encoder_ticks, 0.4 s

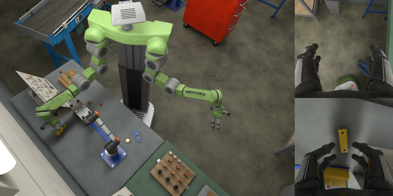R joints 28 10 60 27 138 121 -142, 527 -432 95, -1 0 -100, -30 -95 0, 42, tips 19 -29 147, 18 29 147, -18 29 147, -18 -29 147. L joints 70 -8 81 48 36 -111 121, 269 719 261, 17 47 -87, 91 -42 -5, 126, tips 18 74 147, 18 -74 147, -18 -74 147, -18 74 147. Torso joints 747. Base. Camera 938 307 1505, -50 -9 -86, -23 97 4
2363,2158,2736,2357,3622,3425,435,42,19,-29,147,18,29,147,-18,29,147,-18,-29,147,2847,1959,2967,2598,2460,781,3421,126,18,74,147,18,-74,147,-18,-74,147,-18,74,147,747,0,0,2048

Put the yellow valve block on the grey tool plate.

2361,2160,2663,2373,3673,3332,446,42,19,-30,147,18,29,147,-18,29,147,-18,-28,147,2847,1959,2967,2598,2460,781,3420,126,18,74,147,18,-74,147,-18,-74,147,-18,74,147,747,0,0,2048
